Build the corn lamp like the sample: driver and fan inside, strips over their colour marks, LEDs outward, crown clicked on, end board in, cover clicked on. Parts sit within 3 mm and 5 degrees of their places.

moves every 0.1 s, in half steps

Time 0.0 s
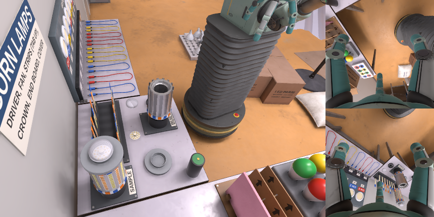C548 R517572490500600500544500410142t500418647i571541647m429541647e538535554 L588566400500600500456500590142t500582647i571459647m429459647e652532419

R502498503 L502496503
R502494503 L502492503
R502480503e500486493 L502480503e493484500
R502462503e501468494 L500462504e493466500
R500442504e503450493 L500442504e491446501
R500430504e506440491 L500430504e489436505
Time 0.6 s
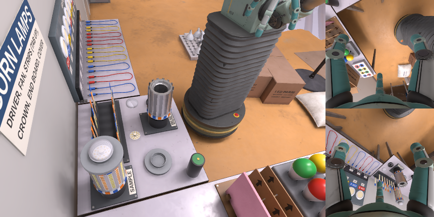C548 R517567490500600500544500410142t500418647i571541647m429541647e539531553 L588561400500600500456500590142t500582647i571459647m429459647e652527420

R502430506e505440490 L502428503e490436504
R502436503e504442491 L502434503e491440501
R502442503e500446493 L502440503e493444500
R502450503e497452495 L501448502e495450496
R502464503e492462498 L501462502e497462492
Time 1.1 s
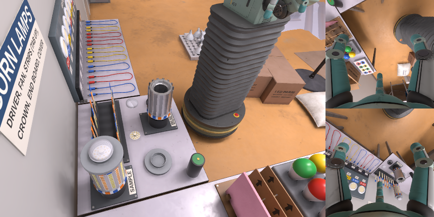C548 R517554490500600500544500410142t500418647i571541647m429541647e539518553 L588548401500600500456500590142t500582647i571459647m429459647e651515420

hold
L500492504
hold
hold
hold
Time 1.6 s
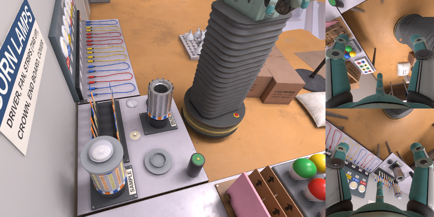C548 R517553490500600500544500410142t500418647i571541647m429541647e538516554 L588546400500600500456500590142t500582647i571459647m429459647e652512419

hold
L503496505
B504504497
B511511491
B519519484
B527527478
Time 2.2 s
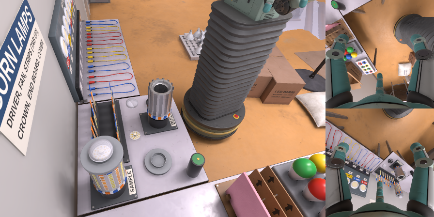C548 R515552489500600500542500409142t500418647i571541647m429541647e537516550 L584545398500600500458500591142t500582647i571459647m429459647e647512414

B534534473
B541540468
B546544464
B550548460
B552550458
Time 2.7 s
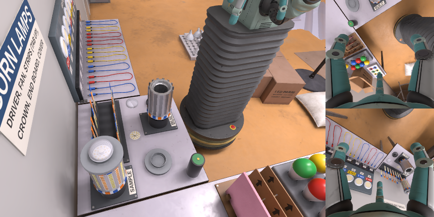C548 R499552475500600500532500405142t500418647i571541647m429541647e528516535 L558546377500600500468500595142t500582647i571459647m429459647e622512387

B553551457
B553550458
B551549460
B548545463
B543541466
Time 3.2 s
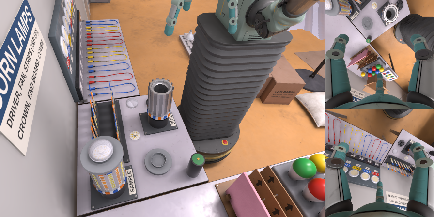C548 R477553462500600500518500402142t500418647i571541647m429541647e515515518 L521546357500600500482500598142t500582647i571459647m429459647e588512358

B537536470
B530530475
B522522481
B514514488
B506507495
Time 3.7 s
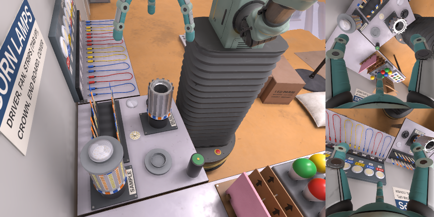C548 R464552456500600500510500401142t500418647i571541647m429541647e507515511 L500546348500600500490500599142t500582647i571459647m429459647e567512344

hold
hold
hold
hold
hold
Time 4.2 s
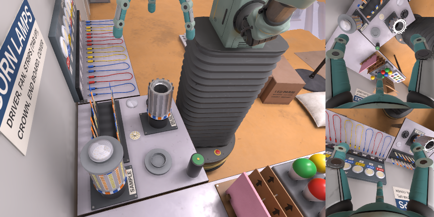C548 R465552457500600500510500401142t500418647i571541647m429541647e507515509 L501545349500600500490500599142t500582647i571459647m429459647e566512343

hold
hold
hold
hold
hold
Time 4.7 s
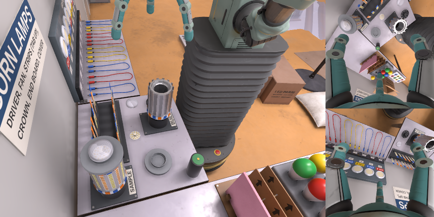C548 R465552457500600500510500401142t500418647i571541647m429541647e507515509 L500546348500600500490500599142t500582647i571459647m429459647e566512343

hold
hold
L506506501t500492500i493504500m507504500
L513514499t500488500i489506500m511506500
L523536492t500489500i490506500m510506500
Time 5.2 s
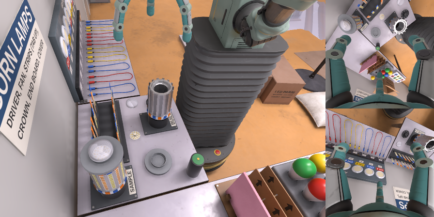C548 R465552457500600500510500401142t500418647i571541647m429541647e507515509 L500547348500600500490500599134t500575647i565463647m435463647e567513343

L535558485t500491500i491505500m509505500
L548590474t500494500i490506500m510506500
L560614467t500495500i490506500m510506500e552594425
L568632462t500495500i491505500m509505500e557612421
L571638462t500493500i490506500m510506500e560624426
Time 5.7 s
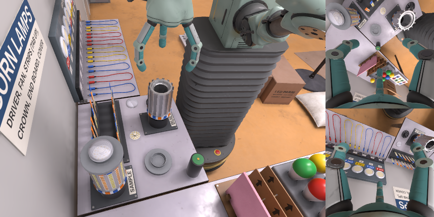C548 R465552456500600500510500401142t500418647i571541647m429541647e507515509 L510565342500600500490500599105t500564647i551471647m449471647e576527330

L571640462t500492500i490506500m510506500e562628437
R503498505 L572640464t500492500i490506500m510506500e564634448
L572640461t500492500i491505500m509505500e565644457
L572640461500498500500t500492500i496502500m504502500e560662467
L572640461t500492500i497502500m503502500e553690478
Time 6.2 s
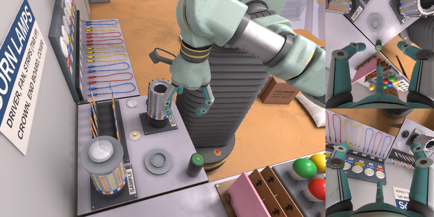C548 R465552457500600500510500401142t500418647i571541647m429541647e507515509 L524594334500600500490500599077t500552647i538478647m462478647e590556319

L571640462t500491500
L570640465t500495499i491505498m509505498
L570636465t500481496i474515491m526515491e571632522
L565624468t500495499i495503499m505503499e579584523
L557608471t500500501i507496502m493496502e573550522
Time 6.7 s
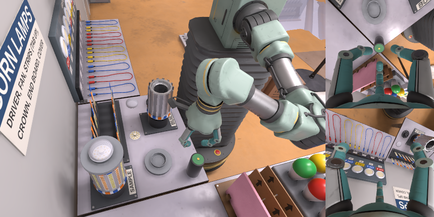C548 R465552457500600500510500401142t500418647i571541647m429541647e507515509 L537623326500600501489499599040t500535645i521488642m479488643e603590321

L541584479t500507502i515491504m485491504e551532517
L525564487e535516511
L513540494e518504505
L506522498e507494500
Le502492499
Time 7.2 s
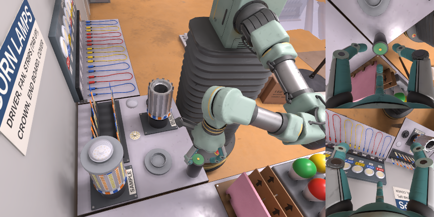C548 R465552457500600500510500401142t500418647i571541647m429541647e507515509 L543637323500600500489500599067t500541647i536479646m464479646e611593323

L502502503
L502498503
hold
hold
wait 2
L504494502
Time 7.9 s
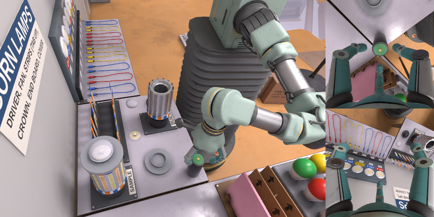C548 R465552457500600500510500401142t500418647i571541647m429541647e507515509 L543637323500600500489500599067t500542647i536479646m464479646e612593323

L505492504
hold
hold
hold
L502502503
L502508503
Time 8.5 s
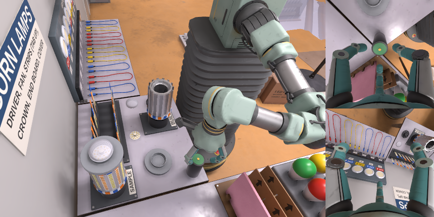C548 R465552457500600500510500401142t500418647i571541647m429541647e507515509 L543637323500600500489500599067t500542647i536479646m464479646e612593323

L502522503
L504534502
L504538502
L504534502
L502524503
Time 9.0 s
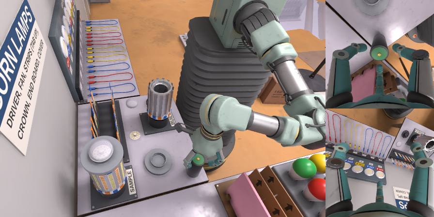C548 R465552457500600500510500401142t500418647i571541647m429541647e507515509 L543644324500600500489500599067t500542647i536479646m464479646e613596324

hold
L501504502
hold
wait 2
Lt500491500i493504500m507504500
Lt500488500i490506500m510506500
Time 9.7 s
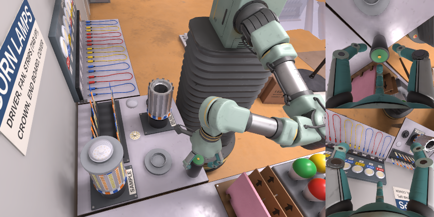C548 R465552457500600500510500401142t500418647i571541647m429541647e507515509 L543645324500600500489500599065t500540647i535480646m465480646e613597325

Lt500488500i490506500m510506500
Lt500492500i490506500m510506500
Lt500498500i496502500m504502500
Lt500495498i495503498m505503498
Lt500486495i485509493m515509493
Lt500478491i475514487m525514487
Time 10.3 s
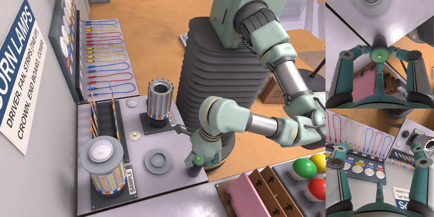C548 R465552457500600500510500401142t500418647i571541647m429541647e507515509 L543645324500600500489500599044t500530647i526485647m474485647e613597325

L502492503t500477490i474516486m527515486
L502482503m526515486
L500462504
L500438507
L495410518t500479491
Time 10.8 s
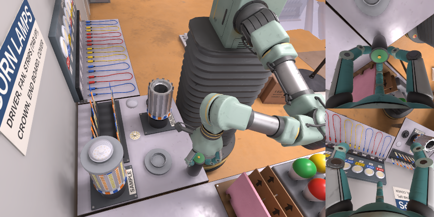C548 R465552457500600500510500401142t500418647i571541647m429541647e507515509 L543641324500600500489500599042t500528646i526485646m475485646e612595324

L484382531
L473364550
L463358569
L455364583
L448372594
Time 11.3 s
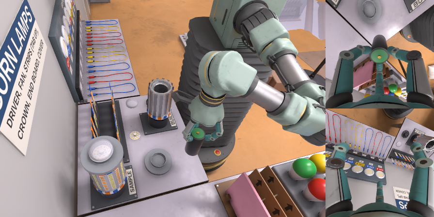C548 R465552457500600500510500401142t500418647i571541647m429541647e507515509 L537617334500600500489500599042t500528646i526485646m475485646e602580319

L444382602
L442390610
L438398615
L434404620
L432412624e386380541
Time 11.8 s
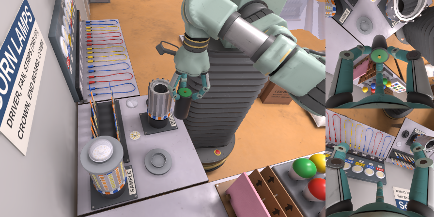C548 R465552457500600500510500401142t500418647i571541647m429541647e507515509 L525595355500600499489501599042t500528646i526485646m475485646e583553320

L430422625m525516487
L434438620
L440460607
L454488584
L469514555
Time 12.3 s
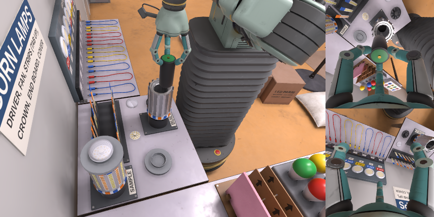C548 R465552457500600500510500401142t500418647i571541647m429541647e507515509 L511584377500600499489501599042t500528646i526485646m475485646e562535330

L486526530
L496522512
L500510504e489514498
L502502503
hold
